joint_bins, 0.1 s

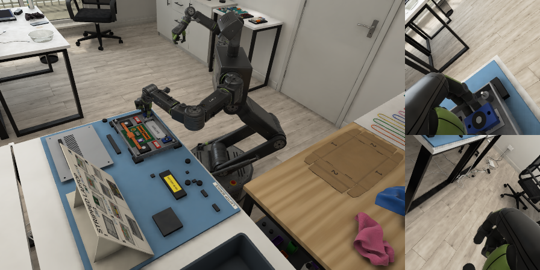R joints 97 105 -69 103 118 -88 -36, 304 -478 206, 0 0 -100, 76 64 0, 17, tips 17 24 107, 17 70 108, 7 43 74, -10 40 66, -21 39 59. L joints 86 53 -88 103 94 -54 -12, 488 150 53, 0 1 -100, -50 87 1, 26, tips 14 -25 125, 24 -66 125, 6 -66 125, -10 -42 56, -22 -42 51. Torso joints 258. Base. Camera 333 1417 954, -10 -76 -64, -99 7 7

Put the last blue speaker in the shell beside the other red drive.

128 128 128 128 128 128 128 47 128 128 128 128 128 128 128 128 128 128 128 128 128 128 128 126 128 129 126 131 129 121 28 128 128 128 128 128 128 128 128 128 128 128 128 128 128 128 128 128 128 128
